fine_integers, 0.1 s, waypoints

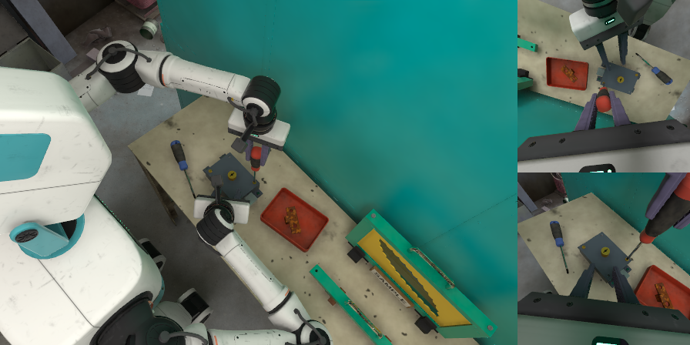R 403 -36 81, 49 38 -79, 61 -79 0, 42. L 488 -54 202, 0 0 -100, -39 92 0, 28. Base. Camera 158 -332 1049, 33 26 -91, 69 -72 4
40283,-3602,8072,-26352,-9006,-9070,4226,48823,-5434,20233,-6325,30765,16,2754,0,0,0

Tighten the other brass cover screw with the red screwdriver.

40336,-3672,8055,-26236,-9165,-9071,4226,48851,-5405,20122,4570,31061,10,8,55,-3,4
